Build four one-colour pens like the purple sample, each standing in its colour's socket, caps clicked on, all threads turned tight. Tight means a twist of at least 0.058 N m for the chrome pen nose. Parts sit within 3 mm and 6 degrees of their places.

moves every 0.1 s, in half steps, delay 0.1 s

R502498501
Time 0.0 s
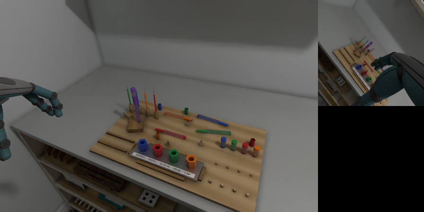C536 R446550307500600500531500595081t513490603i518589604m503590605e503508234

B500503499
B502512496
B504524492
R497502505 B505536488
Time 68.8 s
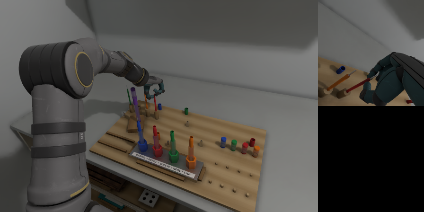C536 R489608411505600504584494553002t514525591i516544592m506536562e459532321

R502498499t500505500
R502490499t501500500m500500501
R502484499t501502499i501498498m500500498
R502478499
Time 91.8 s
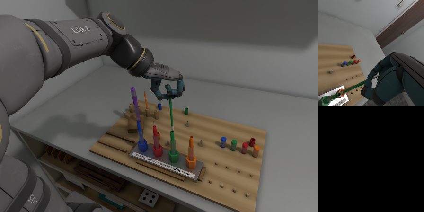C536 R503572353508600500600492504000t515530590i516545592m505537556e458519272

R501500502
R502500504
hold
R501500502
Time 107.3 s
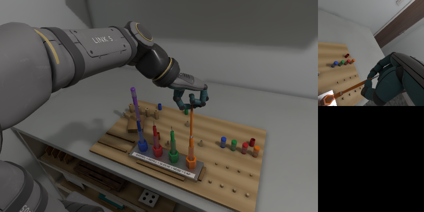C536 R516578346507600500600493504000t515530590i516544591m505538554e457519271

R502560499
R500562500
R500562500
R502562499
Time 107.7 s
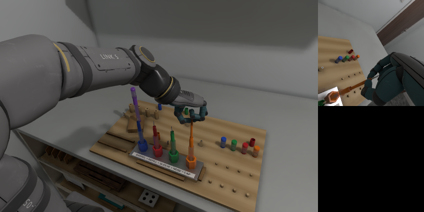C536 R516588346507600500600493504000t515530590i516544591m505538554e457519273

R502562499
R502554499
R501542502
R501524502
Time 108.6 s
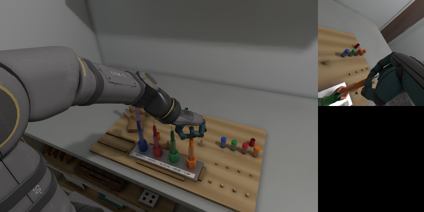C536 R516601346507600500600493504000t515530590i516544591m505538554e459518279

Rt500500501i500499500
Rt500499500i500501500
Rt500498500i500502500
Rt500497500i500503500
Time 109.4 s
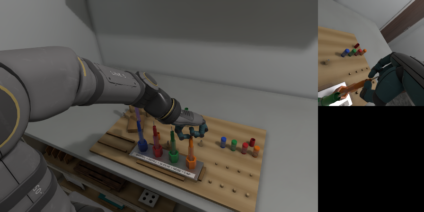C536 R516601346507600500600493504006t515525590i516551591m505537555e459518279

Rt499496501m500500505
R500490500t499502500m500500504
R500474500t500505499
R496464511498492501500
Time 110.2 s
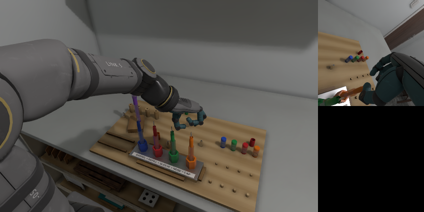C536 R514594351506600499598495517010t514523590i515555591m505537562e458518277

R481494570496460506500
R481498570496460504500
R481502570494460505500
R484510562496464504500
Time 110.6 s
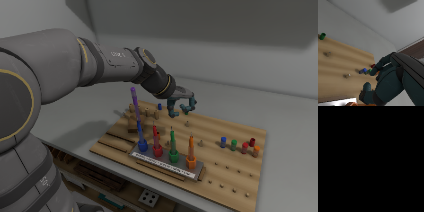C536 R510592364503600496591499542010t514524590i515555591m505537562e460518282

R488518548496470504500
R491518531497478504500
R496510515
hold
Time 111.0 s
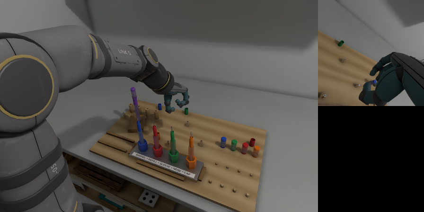C536 R507595372501600494582503558010t514524590i515555591m505537562e461519289

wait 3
Rt500500501i499501502m500500501
Rt500495506i499508509m499501510
Rt500482514i501521514m499509527
Rt501474513i504529511m499533540
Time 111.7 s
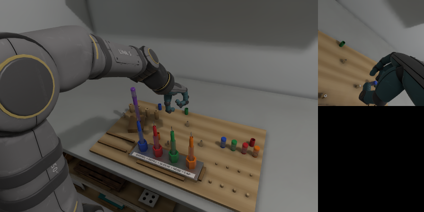C536 R507595372501600494581503558014t514522593i514559597m505536567e461519290

Rt499473507i503524504m500550533
Rt499481501i503512500m501546518
Rt498490499i503505499m501525503
Rt499495499m501511499
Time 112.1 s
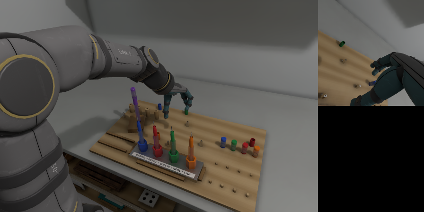C536 R507595372501600494581503558075t514495604i517586605m505579606e461519290

hold
hold
Rt500499500m500501500
hold
hold
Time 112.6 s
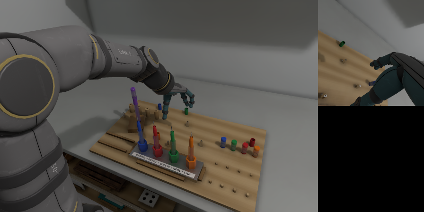C536 R507595372501600494581503558081t513489603i520587605m505590605e461519290

R499500512500492500500t500502500i500499500m500498500
R494500523500486500500t500507501i500493500m500492500
R490502534498480501500t500512501i500489500m500488500
R489504541498476501500t500512501m500488500
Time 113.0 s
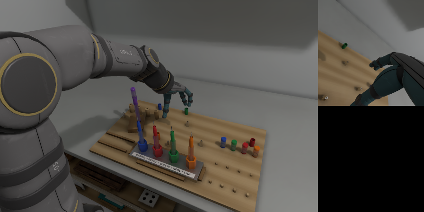C536 R506595376501600494577503564075t513494604i520580606m505583605e461519292

R487512549497472504500i500491499m500488500
R484516557497468504500t500506499i500488500m500488500
R482520563497464504500t500504498i500487500m500488500
R483524564497462504500t500508499i500488500m500488500
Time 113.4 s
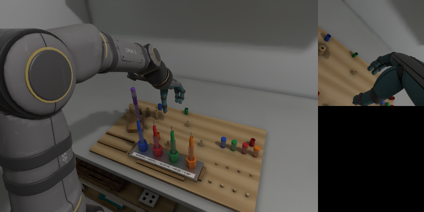C536 R504598385501600492565506576053t513504605i520569605m505571605e462520297

R481526565498460505500t500512500i500495500m500489500
R481528565496460506500t500512500i500495500m500495500
R481528565499460507500t500504500i501500500m500501500
R481530565501460506500t500503500i500496500m500498500
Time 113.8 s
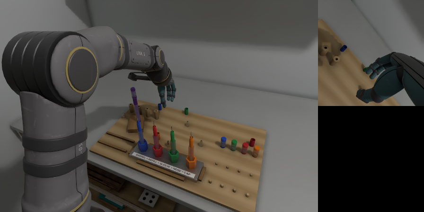C536 R500603397500599489543510590032t513515604i520560605m505560605e466524307

R483530564504460504500i500498500m500498500
R482530563506460504500t500504500
R482530563508460503500t500501500
R481532561508460503500t500505499i500497499m500498499
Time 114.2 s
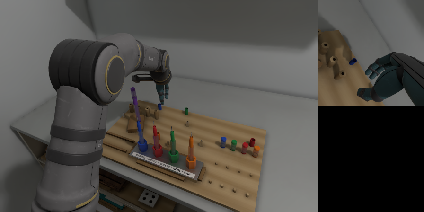C536 R496609411500600492515508599028t513518604i520558605m505558605e475532318

R482532558510462502500t500502500i501500500m500499500
R484532553510464502500t500502500i500499500
R487530547509468500500t500505500i500498500m500498500
R490528538507474501500t500501500i500501500m500501500
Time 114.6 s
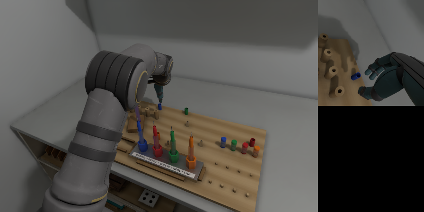C536 R493615420500600496493504600025t513520604i520557605m505557605e481539323

R492524529506478499500
R493520521504482500500
R496512513
hold
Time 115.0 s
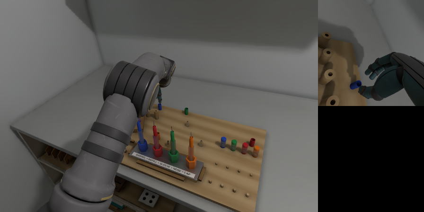C536 R491620426500600500479500598024t513521604i520558605m505558605e485548328

hold
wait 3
R501500497
R500498496
hold
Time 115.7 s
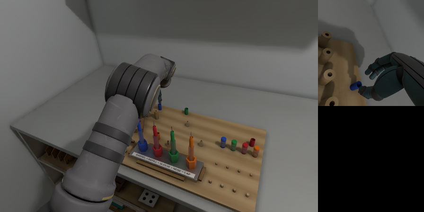C536 R491620426500600500479500598025t513521604i520558605m505558605e485548328

hold
hold
R503518501
R504536503
R503548501
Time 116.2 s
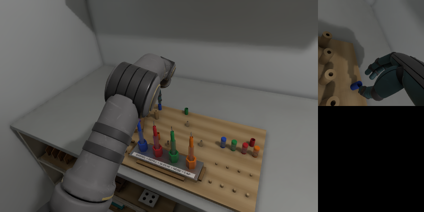C536 R491622426500600500479500598025t513521604i520558605m505558605e486549329

R503542501
R502528499
hold
hold
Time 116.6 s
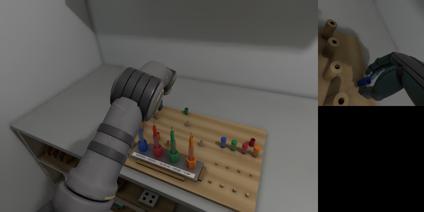C536 R491628426500600500479500598025t513521604i520558605m505558605e487551330

hold
Rt500502500i500498500m500498500
Rt500504500i500496500m500495500
Ri500496500
Rt500504500i500496500m500495500
Rt500503500i500496500m500495500
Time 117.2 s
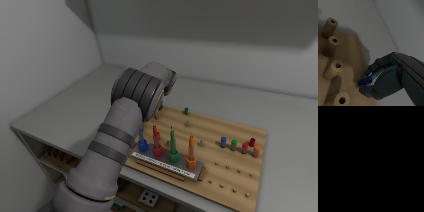C536 R491629426500600500479500598018t513524604i520555605m505555605e487552330

Rt499503500i500496500m500495500
Rt499503500i500495500m500495500
Rt500504500i500495500m500495500
Rt500499500i500495500m500499500
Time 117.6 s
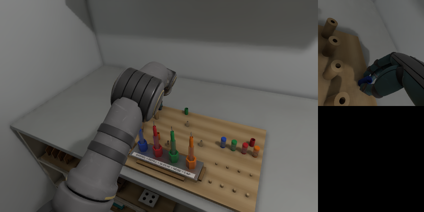C536 R491629426500600500479500598011t513527604i520551605m505550605e487552330

Rt500503499i499499499m500499499
Rt501508498i499498499m500498498
Rt501511497m500497498
R499496498t501508498
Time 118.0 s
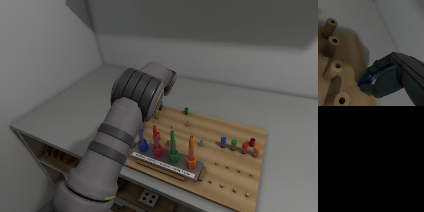C536 R491629426500600500479500598009t513527604i520550605m505548605e487552330

R499482498i499496499
R499466494i499495498m500496499
R496452473501498502500t500507498
R489444452
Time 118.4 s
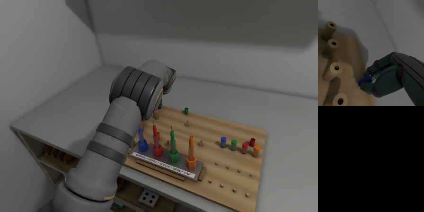C536 R491626426500600500479500598008t513528604i520550606m506548605e486550329

R484436428501496502500
R479430412500496500500t501509497e480416420
R477428400500494500500t501510497i499495499m499495498e472418409
R475428396e463424404
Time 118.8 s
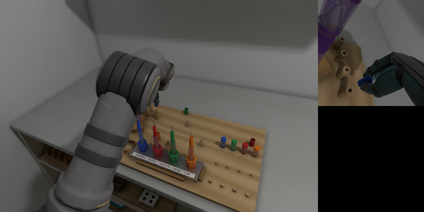C536 R488614414500600501477499597008t513528604i520549605m506548605e485537318

R476430394501496502500i499494498e453434401
R476432394501496502500
R475436392501494502500
R474438394
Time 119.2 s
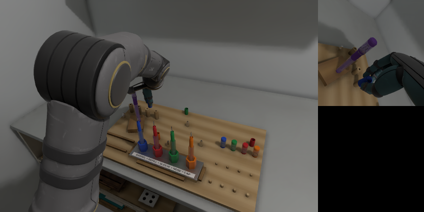C536 R483601394500600503474498597007t513529604i521549605m505547605e476524299

R473444397499494503500
R475448401
R479462419501496502500
R486478440
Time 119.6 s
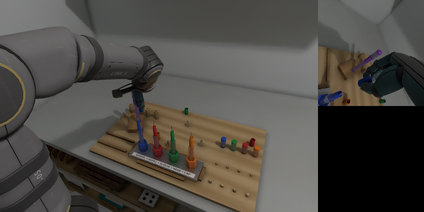C536 R478590373499600503472497596007t513529604i521549605m505547605e448519283

R493490468
R498496487498498501500
R501498497
hold
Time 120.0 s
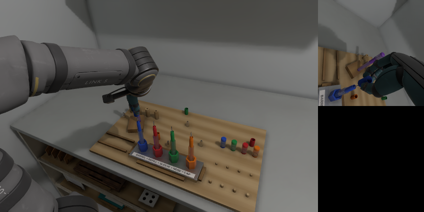C536 R476588367499600503471496596007t513529604i521549605m505547605e443520281

hold
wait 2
R503502501
hold
hold
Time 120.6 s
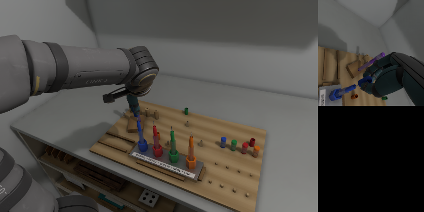C536 R476588367499600503470497595007t513529604i521549605m505547605e443520281

hold
R504510503
R504524503499500503500
R503532501
R503534501
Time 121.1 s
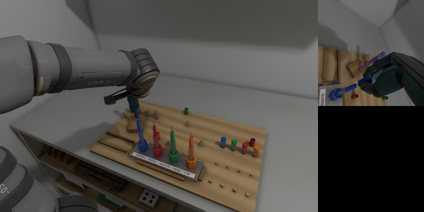C536 R477590367499600503470497595007t513529604i521549605m505547605e445519281

R502532499
R503532501
R502532499
R503532501
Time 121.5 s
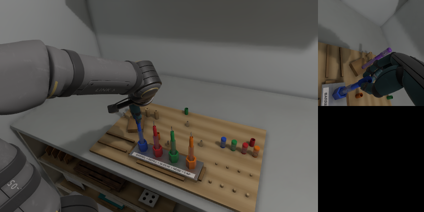C536 R477596367498600503470497595007t513529604i521549605m505547605e448519283

R500530500
R500528500
hold
hold
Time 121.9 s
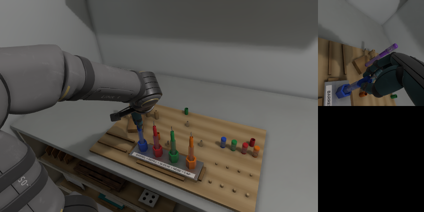C536 R477603367498600503470497595007t513529604i521549605m505547605e452519284

hold
R502500499t500507498i499496499m500497499
Rt500502500i499499500m500499500
Rt500499500i500501500m500501500
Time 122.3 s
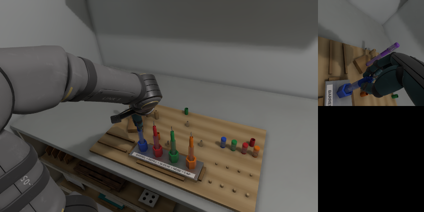C536 R477603367498600503470497595007t513528604i521549605m505547605e452519284

Rt500499500i500501500m500501500
R501500502t500498500i500502500m500502500
Rt500498500i500503500m500503500
Rt500494500i500506500m500508500
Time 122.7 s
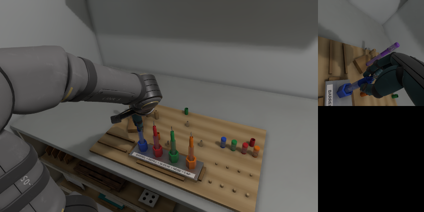C536 R477603367498600503470497595011t512526605i521551606m505549606e452519284

Ri500506500m500509500
Rm500507500
hold
hold
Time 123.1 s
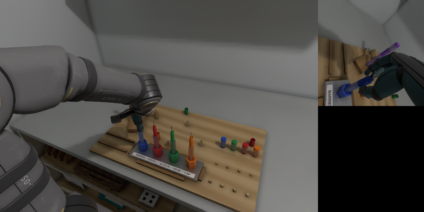C536 R477603367498600503470497595025t512521604i521558606m505558605e452519284

hold
R502496499
R502482499
R503464501
R504456503
R505456506498504501500
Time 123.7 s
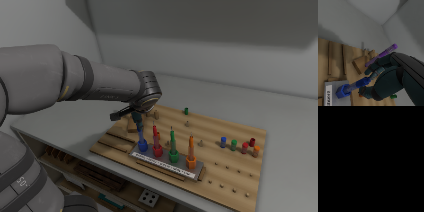C536 R477600367498600503470497595025t512521604i521558606m505558605e450519283

R520464517498514501500
R538474528496526502500
R571490529495538503500
R597504523494548505500
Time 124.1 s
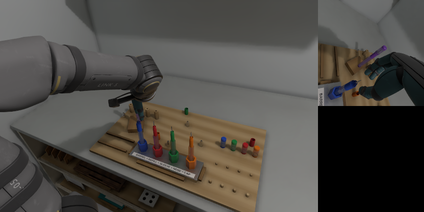C536 R480593369498600501478498598025t512521604i521558606m505558605e449519283

R613514515491554504500
R618520508489556505500
R618524504487556504500
R620528498487556504500
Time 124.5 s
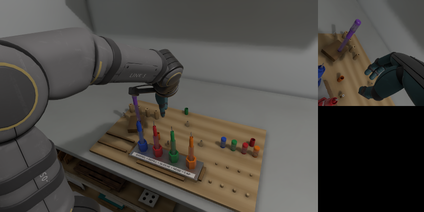C536 R502595373493600496515505599025t512521604i521558606m505558605e465519288

R619532496486558503500
R617534493485558501500
R614536492486556498500
R614536490487556496500
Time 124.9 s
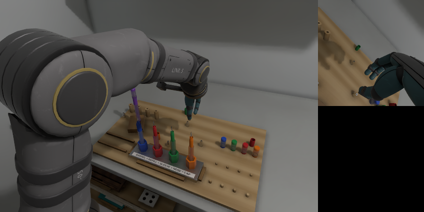C536 R524601372488599490550515586025t512521604i521558606m505558605e478523294

R614538490490556494500
R613540488493556490500
R612540487498556487500
R608542484503556483500
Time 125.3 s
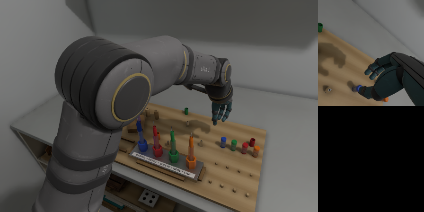C536 R542607370487599489574517565025t512521604i521558606m505558605e485527300

R604542484510556479500
R595542484512552479500e519532542
R576538487512542483500
R554532491508530489500
